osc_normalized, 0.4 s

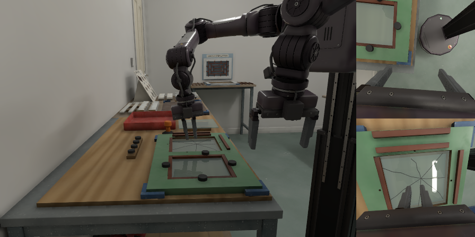R 412 -257 62, -12 6 -99, -89 43 14, 20. L 390 115 143, -9 -18 -98, -90 43 0, 110. Camera 833 484 330, -43 -87 -23, -89 45 -2

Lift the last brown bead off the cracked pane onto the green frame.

[0.295, -0.142, -0.054, 0.038, 0.080, 0.001, 0.64, 0.000, 0.000, 0.000, 0.000, 0.000, 0.000, -1.00]
